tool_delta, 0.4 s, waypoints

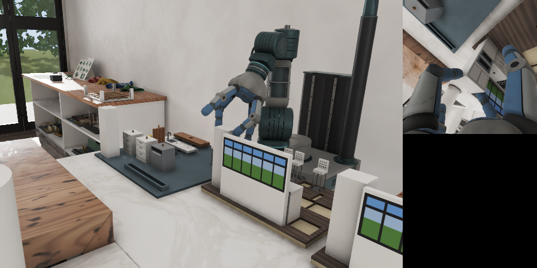R 78 220 824, -43 82 -37, 65 0 -76, 45, tips 0 -33 156, 97 0 156, 0 31 157, -98 0 156. Base. Camera 404, 1 28 96, 100 -3 0

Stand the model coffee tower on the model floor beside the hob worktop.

R502500503500500500493t500499500i500500500m500501500r500500500 B500500500
